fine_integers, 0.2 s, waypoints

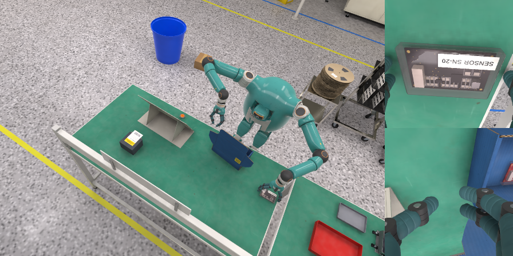R 442 -203 150, 33 17 -93, -6 99 16, 24, tips 0 -21 145, 12 20 147, -12 20 146. L 573 385 17, 20 1 -98, -16 99 -2, 126, tips 0 74 145, 12 -72 146, -12 -72 147. Base. Camera 1404 208 1464, -50 -31 -81, -64 76 10
44160,-20265,15040,-463,27881,2378,2397,0,-2088,14527,1152,1999,14664,-1151,2039,14624,57340,38497,1689,-2353,29259,-84,12610,0,7366,14498,1152,-7240,14650,-1151,-7245,14695,0,0,0

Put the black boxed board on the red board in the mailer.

44163,-20315,15024,-462,27878,2380,2365,0,-2098,14525,1152,1954,14681,-1152,2050,14619,57322,38528,1719,-2352,29257,-84,11747,0,6466,14598,1152,-6339,14650,-1151,-6445,14695,-62,11,1
